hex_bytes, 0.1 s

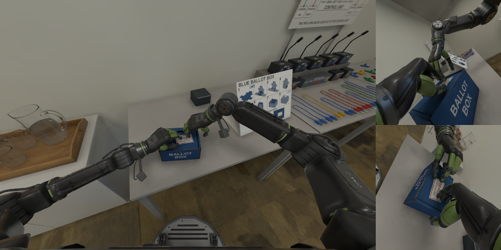R 42 459 378, 6 98 20, -100 6 3, 58, tips 15 10 124, 20 83 125, 4 83 125, -12 84 122, -27 86 109. L -44 451 337, 65 62 43, -52 79 -33, 10, tips 19 -28 125, 15 -64 125, 6 -44 74, -10 -40 66, -22 -39 60. Base. Head 0 46. Camera 570, 0 72 70, 100 0 0

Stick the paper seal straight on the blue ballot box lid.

800800800800800800676800800800800800800800800800800800800800800800800800800800800800ED9800800800800800800800800800800800800800800800800800800800800
